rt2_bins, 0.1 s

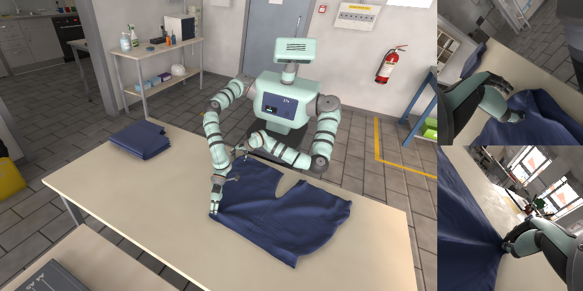R 706 -31 25, 24 7 -97, 93 26 25, 0, tips 15 37 103, 18 48 105, 4 44 103. L 325 -102 20, -1 0 -100, 1 100 0, 48, tips 13 -9 104, 17 -69 105, 3 -70 105. Base. Camera 1228 246 811, -71 -38 -60, -50 86 5

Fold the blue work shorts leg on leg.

0 128 128 128 128 128 128 255 128 128 128 128 128 128 128 128 128 128 128 128 128 128 128 104 128 128 128 128 128 128 128 128 128 128 128 128
